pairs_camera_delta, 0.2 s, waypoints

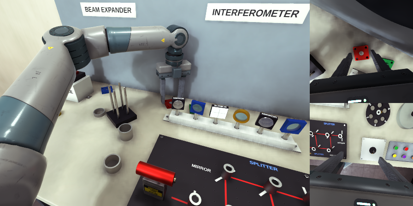R 465 99 132, 0 82 57, 92 22 -32, 128. L 73 -18 668, 1 82 57, 97 -15 21, 68. Base. Head 23 35. Camera 397, 0 -82 -57

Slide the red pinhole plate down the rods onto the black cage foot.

R: position x=+0 y=+0 z=+0 | L: position x=+0 y=+13 z=+9 | base forward=+0 left=+0 turn_left=+0.0
